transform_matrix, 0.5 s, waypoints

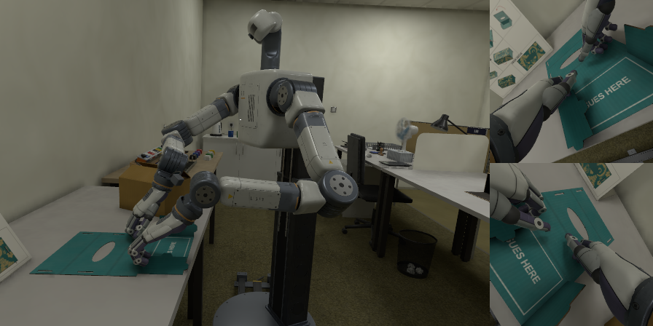R 491 178 10, -23 -2 -97, 97 4 -23, 0, tips 64 96 80, 23 80 105, 5 84 111, -13 78 106, -31 68 91. L 499 341 7, 0 0 -100, -92 40 0, 0, tips 64 -96 79, 24 -81 107, 5 -84 111, -13 -79 106, -32 -68 91. Base. Camera 612 1052 394, -41 -89 -18, -91 41 5
right matrix: -0.040 0.972 -0.232 0.491 0.999 0.037 -0.016 0.178 -0.007 -0.232 -0.973 0.010; gripper: 0.000; thumb: 0.064 0.096 0.080; index: 0.023 0.080 0.105; middle: 0.005 0.084 0.111; ring: -0.013 0.078 0.106; little: -0.031 0.068 0.091
left matrix: -0.402 -0.915 0.003 0.499 -0.915 0.402 0.004 0.341 -0.005 -0.001 -1.000 0.007; gripper: 0.000; thumb: 0.064 -0.096 0.079; index: 0.024 -0.081 0.107; middle: 0.005 -0.084 0.111; ring: -0.013 -0.079 0.106; little: -0.032 -0.068 0.091
base: 0.000 0.000 0.000

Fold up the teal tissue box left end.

right matrix: -0.044 0.965 -0.258 0.490 0.999 0.041 -0.016 0.178 -0.005 -0.259 -0.966 0.002; middle: 0.006 0.093 0.114
left matrix: -0.406 -0.914 -0.002 0.499 -0.914 0.406 0.003 0.339 -0.002 0.003 -1.000 0.001; index: 0.023 -0.081 0.105; middle: 0.005 -0.085 0.112; little: -0.031 -0.069 0.091
base: 0.000 0.000 0.001
